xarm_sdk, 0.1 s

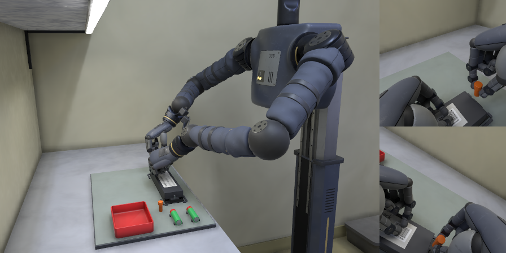R 472 -189 80, 4 18 -98, 100 -1 4, 0, tips 15 37 125, 16 58 126, 7 44 67, -10 42 60, -21 40 54. L 475 -111 56, -12 -50 -86, -96 27 -2, 0, tips 19 -38 122, 17 -55 123, 6 -44 72, -10 -41 64, -21 -39 58. Base. Camera 716 955 477, -30 -92 -23, -95 31 -1
right.set_servo_cartesian([471.7, -189.2, 79.9, 177.7, -10.1, 90.0])
right.set_gripper_position(0)
right.move_thumb(14.9, 36.9, 124.9)
right.move_index(15.9, 57.6, 125.7)
right.move_middle(6.7, 43.6, 66.9)
right.move_ring(-10.4, 41.6, 59.5)
right.move_little(-21.5, 40.4, 54.0)
left.set_servo_cartesian([475.4, -110.6, 56.1, -178.4, -31.1, -106.4])
left.set_gripper_position(0)
left.move_thumb(18.8, -38.2, 121.9)
left.move_index(16.6, -55.2, 122.8)
left.move_middle(6.2, -43.8, 72.3)
left.move_ring(-9.8, -40.6, 63.8)
left.move_little(-21.3, -39.0, 58.2)
base.move(0.0, 0.0, 0.0)

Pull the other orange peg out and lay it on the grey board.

right.set_servo_cartesian([483.9, -199.3, 76.8, 177.7, -10.4, 90.0])
right.move_thumb(16.1, 42.9, 123.3)
right.move_index(16.4, 52.5, 124.5)
right.move_middle(6.7, 44.2, 66.2)
right.move_ring(-10.5, 41.6, 59.4)
right.move_little(-21.0, 40.4, 54.2)
left.set_servo_cartesian([473.0, -107.2, 57.5, -179.9, -30.1, -105.3])
left.set_gripper_position(74)
left.move_thumb(14.8, -29.7, 123.9)
left.move_index(14.7, -63.9, 125.2)
left.move_middle(6.2, -43.9, 72.9)
left.move_ring(-9.8, -40.6, 64.8)
left.move_little(-21.0, -38.9, 58.3)
